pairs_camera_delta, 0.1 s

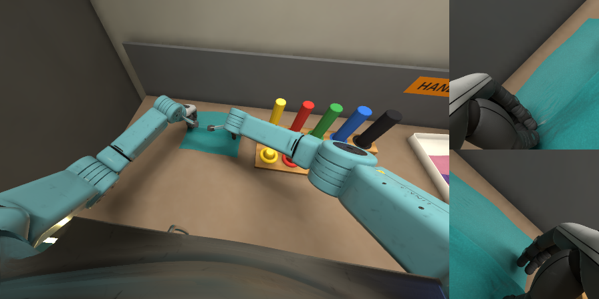R 46 -76 731, 1 49 87, 20 -85 48, 42, tips 15 18 125, 21 75 125, 4 75 126. L -140 -109 758, 1 52 85, -20 84 -51, 0, tips 16 -38 123, 20 -53 125, 4 -54 124. Base. Head 9 57. Camera 1412, 0 -54 -84

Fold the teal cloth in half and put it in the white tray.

R: position x=+1 y=-3 z=+2 grip=+1 thumb thumb_x=+0 thumb_y=+0 thumb_z=+0 index index_x=+0 index_y=+0 index_z=+0 middle middle_x=+0 middle_y=+0 middle_z=+0 | L: position x=+0 y=+0 z=+0 thumb thumb_x=+0 thumb_y=-6 thumb_z=-2 index index_x=+0 index_y=+5 index_z=-2 middle middle_x=+0 middle_y=+1 middle_z=-1 | base forward=+0 left=+0 turn_left=+0.0 | head pan=-0.2 tilt=+0.0
